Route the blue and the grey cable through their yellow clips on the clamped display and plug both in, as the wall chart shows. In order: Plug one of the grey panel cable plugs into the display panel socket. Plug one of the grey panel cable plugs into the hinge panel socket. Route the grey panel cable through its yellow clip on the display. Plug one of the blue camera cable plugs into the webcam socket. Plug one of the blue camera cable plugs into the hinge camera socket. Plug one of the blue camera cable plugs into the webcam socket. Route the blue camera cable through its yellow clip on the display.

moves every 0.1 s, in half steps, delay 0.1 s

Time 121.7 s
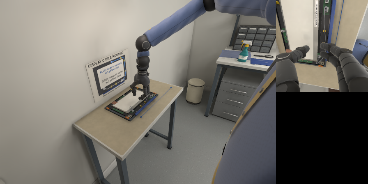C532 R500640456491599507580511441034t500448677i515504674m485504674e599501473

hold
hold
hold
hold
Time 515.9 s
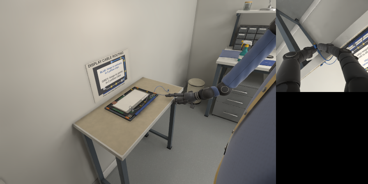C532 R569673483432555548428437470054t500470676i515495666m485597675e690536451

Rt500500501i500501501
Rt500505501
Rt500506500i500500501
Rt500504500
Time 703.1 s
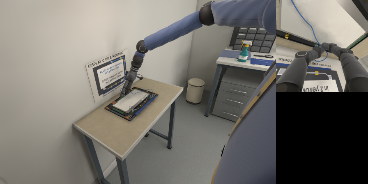C532 R473647490460591491485484403032t500498677i515508676m485597675e602519473

R508468529499514504500
R510472534498518506500
R514476535498520506500
R515480538498520506500
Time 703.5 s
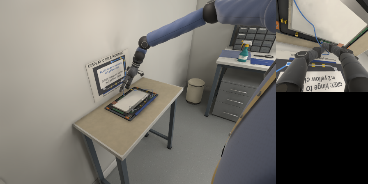C532 R475641497457590494475482405032t500498677i515508676m485597675e607517474

R516484536500520506500
R515494534500520506500
R516500532500520506500
R516506532500522506500e517514500
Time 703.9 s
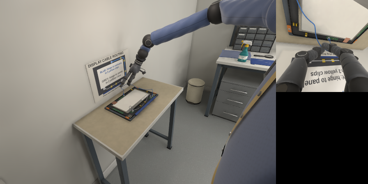C532 R478638505453588500462480410032t500498677i515508676m485597675e614519474

R516508530500522506500e517516500
R516510532500522504500
R516510530500520506500
R514510529502520507500
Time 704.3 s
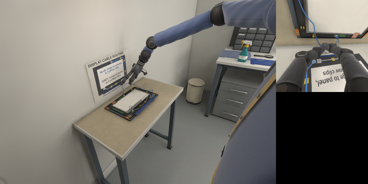C532 R481641513450586507449477417032t500498677i515508676m485597675e618521474

R515510527500520506500
R509504516500514504500
R502498505
hold
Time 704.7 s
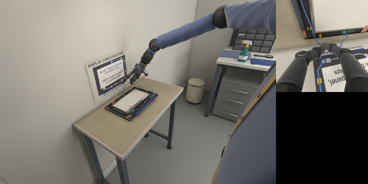C532 R484643519448584513440475424032t500498677i515508676m485597675e622525474

hold
hold
R504504501502504501500
R506512507502510501500
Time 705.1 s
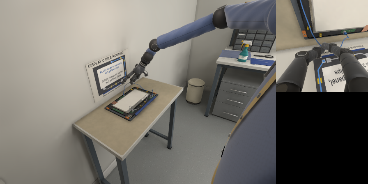C532 R484643519448584514440475424032t500498677i515508676m485597675e622525474

R508516507501512503500
R505514508501512503500
R507514509501512503500
R505514508501512503500
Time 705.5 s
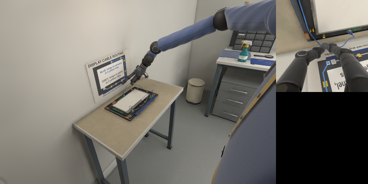C532 R485647521448583519434475429032t500498677i515508676m485597675e623527474

R507514509501512503500
R506512507501510503500e492510499
R503506503501508503500e489506500
hold
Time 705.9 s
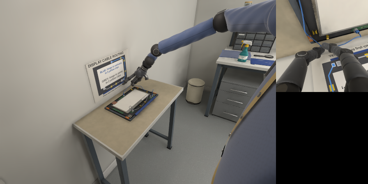C532 R486650524448582523429474435032t500498677i515508676m485597675e623530473

R501498496500500500500
hold
hold
hold
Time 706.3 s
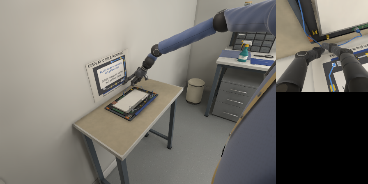C532 R486651524448582523429473435032t500498677i515508676m485597675e623530473

R501504496502510507500
R503512497505520515500
R506518496506526517500
R503512497508524518500
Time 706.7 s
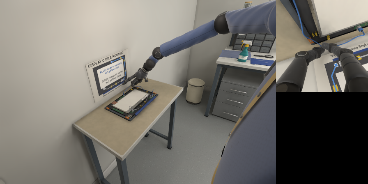C532 R487653524446579530425470441032t500498677i515508676m485597675e626532473

R503506497506516513500
hold
hold
hold
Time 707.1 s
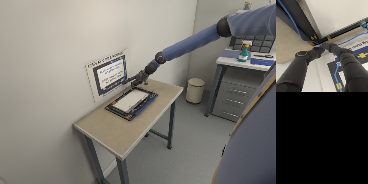C532 R487654524444574537422466448032t500498677i515508676m485597675e629537472

R497500501500496500500
R495500502500494500500
R494500504500492500500
R494500504500492500500
R494502504500492500500
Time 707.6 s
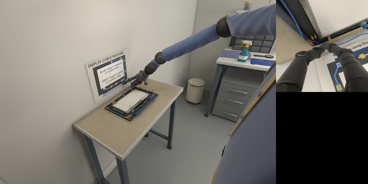C532 R486655525442574535424466445032t500498677i515508676m485597675e629537472

R494502504500492500500
hold
hold
hold
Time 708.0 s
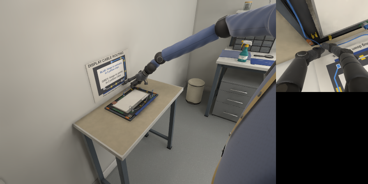C532 R485656526441574532427466441032t500498677i515508676m485597675e627537472

R498490495502496501500
R494484493502492501500
R491480495500488500500
R491482495500488500500
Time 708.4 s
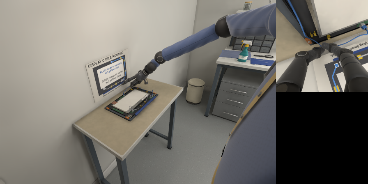C532 R484654526439574530429466438032t500498677i515508676m485597675e628537472

R490488492500488500500
R490494492500486500500
R492498493500488500500
R494502493500492500500
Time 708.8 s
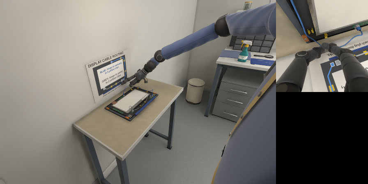C532 R482653525437574524435466432032t500498677i515508676m485597675e627536472

R496506494
R499506497
hold
hold
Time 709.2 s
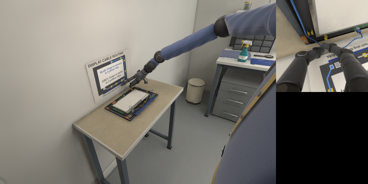C532 R482655524436574522437466430032t500498677i515508676m485597675e626537472

R500496496
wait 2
R501496498
hold
R500498496500496500500
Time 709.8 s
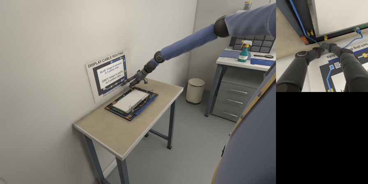C532 R482655524436574522437466430032t500498677i515508676m485597675e626537472

R498498495500494500500
R497498492500492500500
R497498492500494500500e487498501
hold
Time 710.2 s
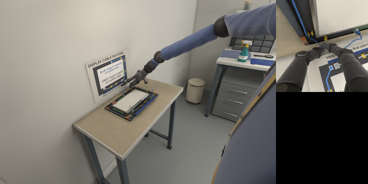C532 R481655524435574520439466428032t500498677i515508676m485597675e625537472

R500496496500498500500
hold
hold
hold
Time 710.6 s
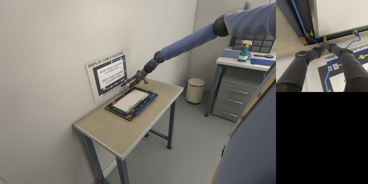C532 R481655523435574518440466427032t500498677i515508676m485597675e625536472

Rt500489498
hold
Rt500488499
Rt500483501
Rt500486502
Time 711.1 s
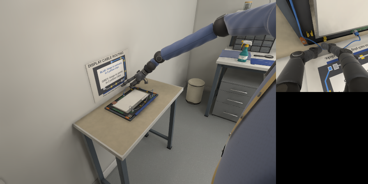C532 R481655523435574518441466427041t500488675i515505675m485597675e625536472

hold
hold
hold
hold
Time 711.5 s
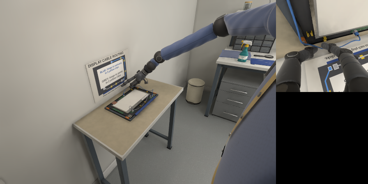C532 R481655523435574518441466427054t500475677i515506675m485597675e625536472

R499490497
R499484497
R501484498
hold
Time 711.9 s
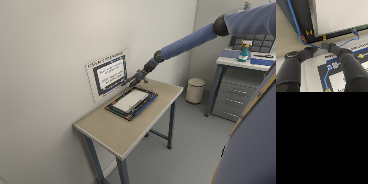C532 R481654523435574518441466427055t500475677i515506675m485597675e625535472

hold
hold
Rt500480500
hold
Rt500481499
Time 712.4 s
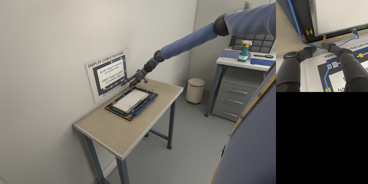C532 R481654523435574518441466427063t500466677i515506675m485597675e625535472

Rt500491499
hold
hold
hold
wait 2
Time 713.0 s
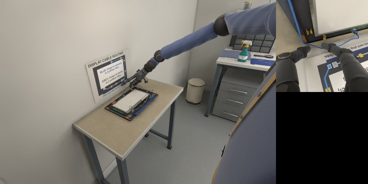C532 R481654523435574518441466427077t500452676i515506675m485597675e625535472

R500484496
R501470496
R503462497501500498500
R506464496501500496500
R507470494500498489500
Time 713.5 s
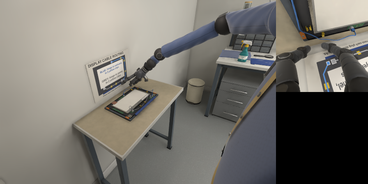C532 R481649523435574519440466427077t500452676i515506675m485597675e627533473

R510476495499496485500
R510480495500494478500
R517488494499492470500
R516490493498492465500
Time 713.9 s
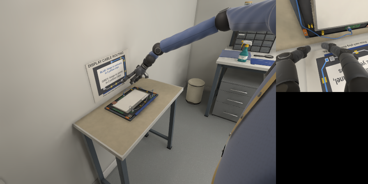C532 R484645522442580517439472426077t500452676i515506675m485597675e625527473

R516490493498492465500e426460503
R518492492498490465500
R517492494499490463500
R518494492499492463500
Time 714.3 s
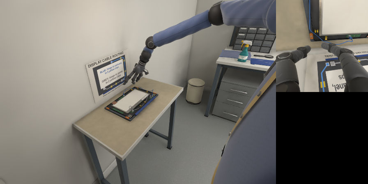C532 R488644521461591513439485422077t500452676i515506675m485597675e614519474

R517492494499492463500
R518492492497492463500
R516492491499492463500
R516494491499492463500
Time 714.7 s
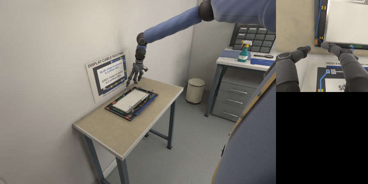C532 R492644520484598510443499418077t500452676i515506675m485597675e598513473

R517494494498492465500
R508492495500494477500
R504494495
hold
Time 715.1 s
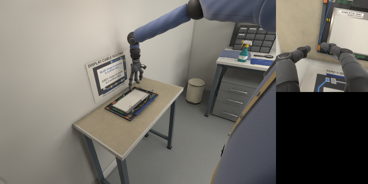C532 R496643519504600509448509415077t500452676i515506675m485597675e582510470

hold
hold
Rt500520500i500498498m500495501
Rt500516502m500485505
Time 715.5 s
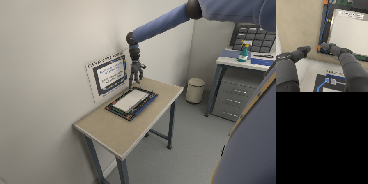C532 R496643519505599509448510415077t500452676i515506675m485597675e581510470

Rt500516503m500477508
Rt500516501m500477507
Rt500519499m500476505
Rt500517498m500476504
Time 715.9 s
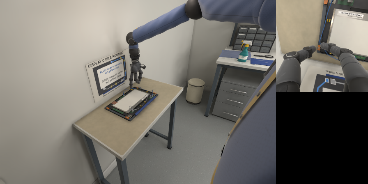C532 R496643519505599509448510415047t500471679i515504673m485577682e581510470

Rm500476502
Rt500504499m500476500
Rm500476499
Rm500476497
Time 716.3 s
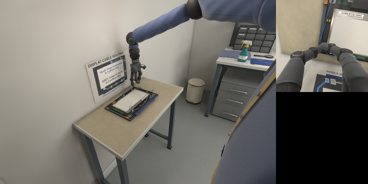C532 R496643519505599509448510415016t500488677i515504673m485548685e581510470

Rm500477496
Rm500477495
Rm500498497
Rm500485494
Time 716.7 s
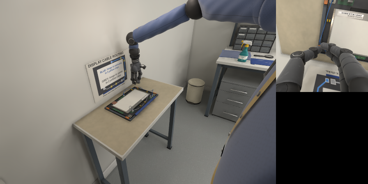C532 R496643519505599509448510415002t500488677i515504673m485521682e581510470

Rm500488494
Rm500486494
hold
hold
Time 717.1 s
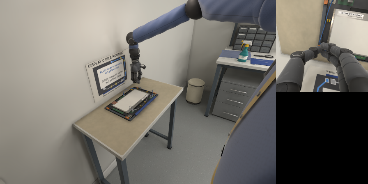C532 R496643519505599509448510415000t500488677i515504673m485507675e581510470

hold
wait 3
R506502496500492500500
R512506496500482500500
R516510498500476500500
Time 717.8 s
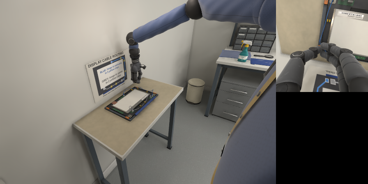C532 R496644519505599509450510414000t500488677i515504673m485504674e581510470

R516508498500476500500
R514508497500476500500
R512508496500478500500e502500501
R508504497500486500500
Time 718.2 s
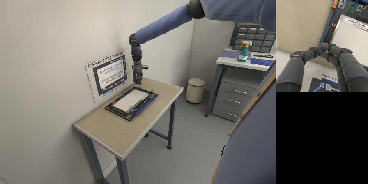C532 R500646519503599510468510406000t500488677i515504673m485504674e585510471

R503498497500494500500
hold
hold
Rt500487500
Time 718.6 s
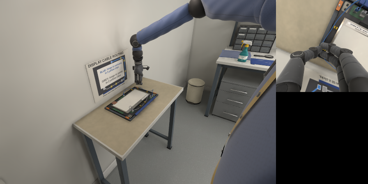C532 R500647519503599510472510405000t500488677i515504673m485504674e585509471

Rt500485500
Rt500484500
Rt500482500
Rt500485500
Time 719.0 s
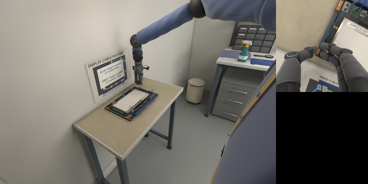C532 R500647519503599510472510405009t500473677i515504673m485504674e585509471

hold
hold
hold
hold
R497506490
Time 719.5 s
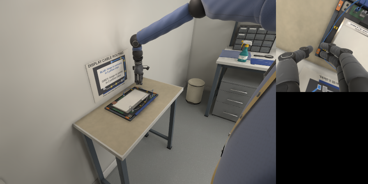C532 R500647519503599510472510405022t500460677i515504673m485504674e585509471

R494516487500498500500
R495522485
R496520488500498500500
R497518490
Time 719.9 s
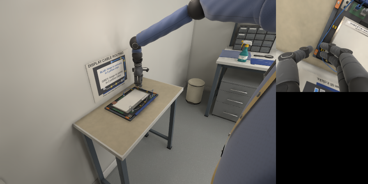C532 R499651517503600510473510404022t500460677i515504673m485504674e584511470

R498512495
R501512496
R501512496
hold
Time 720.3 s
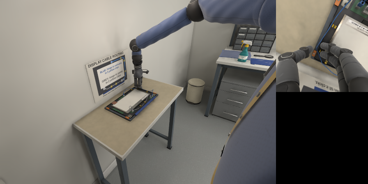C532 R499655516503600509473510404022t500460677i515504673m485504674e583513470

hold
R501496498
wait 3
R500496500
R501498503
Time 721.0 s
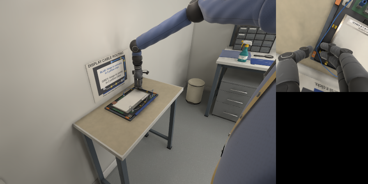C532 R499656517503600510473510404022t500460677i515504673m485504674e583514470

hold
hold
hold
Rt500512500
Rt500518500
